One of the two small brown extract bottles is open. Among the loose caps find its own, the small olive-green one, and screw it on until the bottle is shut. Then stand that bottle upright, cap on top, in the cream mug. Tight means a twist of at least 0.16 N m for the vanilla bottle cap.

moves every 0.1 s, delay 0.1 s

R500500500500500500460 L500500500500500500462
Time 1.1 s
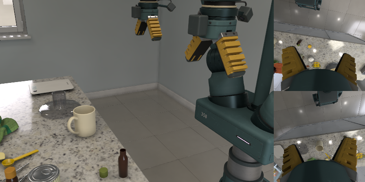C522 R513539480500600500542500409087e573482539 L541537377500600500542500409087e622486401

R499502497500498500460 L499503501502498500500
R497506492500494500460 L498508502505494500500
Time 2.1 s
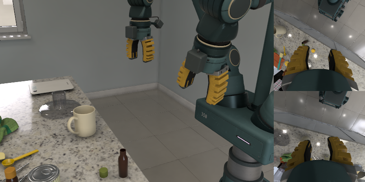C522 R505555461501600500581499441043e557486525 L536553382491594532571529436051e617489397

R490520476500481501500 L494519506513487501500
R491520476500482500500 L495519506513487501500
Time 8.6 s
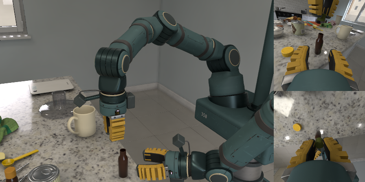C522 R489590403500600500454500589017e524531479 L508613399405514527527500596051e593534364

R509498500500483500500 L496502501
R509498500500483500500 L498501501
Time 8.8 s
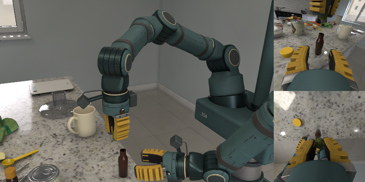C522 R491590403500600500443500582017e524530480 L507614400405514527527500596051e593535364

R509498500500483500500
R506498500500488500500 L499500500
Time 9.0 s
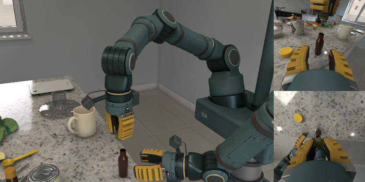C522 R492590403500600500433500574017e524529481 L507614400405514527527500596051e592535364

R503499500500494500500
R501500500500498500500
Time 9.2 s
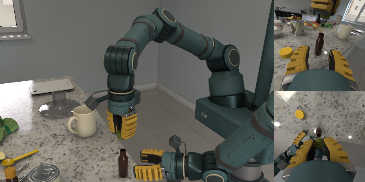C522 R493589403500600500429500571017e524529481 L507614400405514527527500596051e592535364

R500500500500499500500
hold
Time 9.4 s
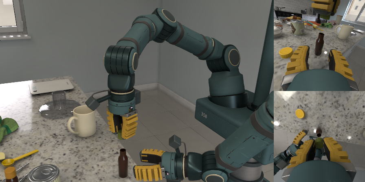C522 R493589404500600500428500570017e524529481 L507614400405514527527500596051e592535364

hold
hold
L496500501
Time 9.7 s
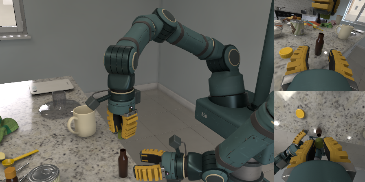C522 R493589403500600500429500570017e524529481 L507614400405514527527500596051e592535364

L492501503
L486501504
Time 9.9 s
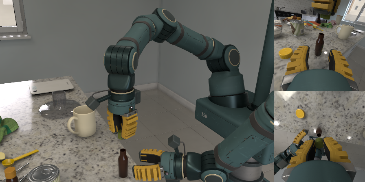C522 R493589403500600500429500570017e524529481 L505614400405514527527500596051e591536364

L482500505
L480500506
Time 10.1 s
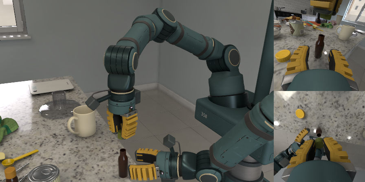C522 R493589403500600500429500570017e524529481 L501614401405514527527500596051e589537365

L479500506
L484500504
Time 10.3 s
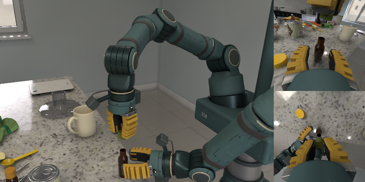C522 R493589404500600500429500570017e524529481 L497614402405514527527500596051e586538367

L490500503
L496500501
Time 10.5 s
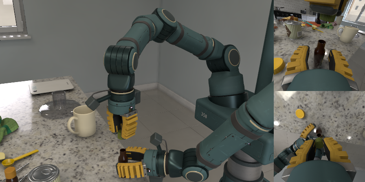C522 R493589403500600500429500570017e524529481 L494614403405514527527500596051e585538367

R501500500
L500500500
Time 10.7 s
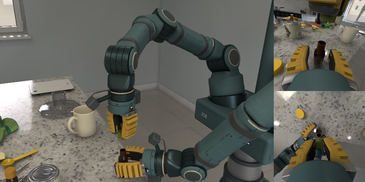C522 R493589404500600500429500570017e524529481 L494614403405514527527500596051e584538367

L500500500500500500460
L500500500500500500460
L500500500500500500460
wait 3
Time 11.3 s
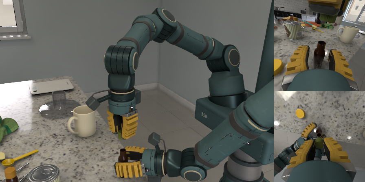C522 R494589403500600500429500570017e524529481 L494614403405514527527500596051e584538367

hold
L500500500500500500460
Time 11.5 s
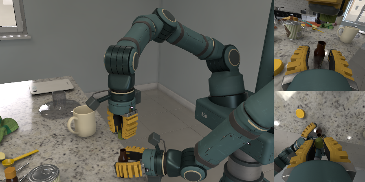C522 R494589403500600500429500570017e524529481 L494614403405514527527500596033e584538367

L500500500500500500475
hold
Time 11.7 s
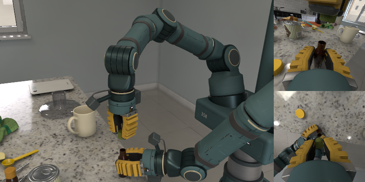C522 R494589403500600500429500570017e524529481 L494614403405514527527500596025e584538367

hold
hold
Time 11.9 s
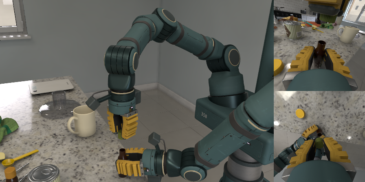C522 R494589403500600500429500570017e524529481 L494614403405514527527500596024e584538367

R499506500
R499512500
